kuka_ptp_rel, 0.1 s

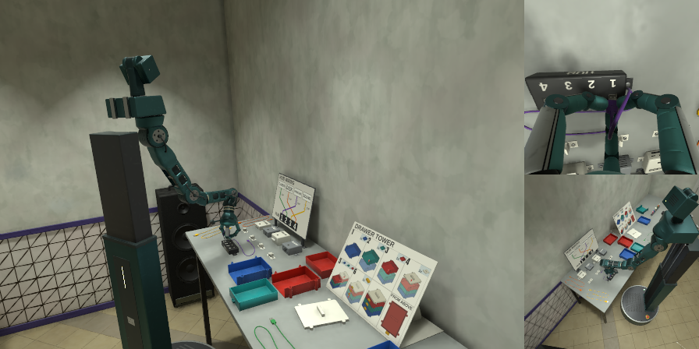R joints 12 20 63 -19 -111 -42, 428 -85 42, 7 11 -99, 89 45 12, 11, tips 0 -15 138, 15 9 138, -8 4 134. Torso joints 822. Base. Camera -969 -1318 825, 79 56 -23, 56 -82 -6

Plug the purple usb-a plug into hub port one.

PTP_REL {A1 -1.06, A2 -0.98, A3 1.65, A4 -0.88, A5 -0.30, A6 1.52}
GRIP(0.0)
